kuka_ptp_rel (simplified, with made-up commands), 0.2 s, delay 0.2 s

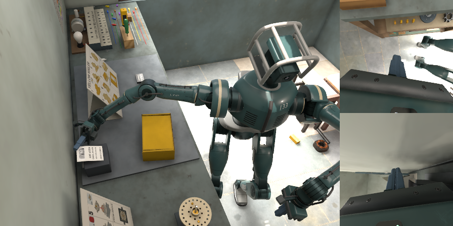R joints 25 98 -95 45 87 72 128, 294 -835 129, 97 -23 9, 3 -22 -97, 0. L joints 112 17 -110 77 122 -70 -36, 523 16 125, 1 -26 -97, -100 -2 -1, 0. Torso joints 327. Base. Camera 969 -390 1148, -67 -3 -74, -7 100 2

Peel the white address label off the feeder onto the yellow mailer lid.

R: PTP_REL {A1 -0.87, A2 5.05, A3 2.75, A4 6.25, A5 -2.11, A6 -3.11, A7 2.68}
L: PTP_REL {A1 -0.01, A2 -0.08, A3 0.00, A4 -0.07, A5 0.00, A6 -0.03, A7 0.01}
L: GRIP(0.2)
